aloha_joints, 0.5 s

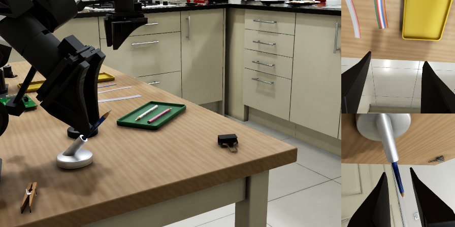R joints 32 -47 151 50 129 57, 237 -284 67, 62 -36 -70, 55 84 6, 34. L joints 0 23 78 78 89 2, 395 295 111, 1 -2 -100, -3 100 -2, 75. Camera 156 -947 291, 30 90 -30, 95 -32 -2
[0.001, 0.409, 1.367, 1.357, 1.553, 0.030, 1.00, 0.555, -0.815, 2.635, 0.869, 2.254, 0.992, 0.46]

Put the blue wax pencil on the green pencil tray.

[0.001, 0.409, 1.367, 1.357, 1.553, 0.030, 1.00, 0.529, -0.816, 2.657, 0.830, 2.239, 0.956, 0.13]
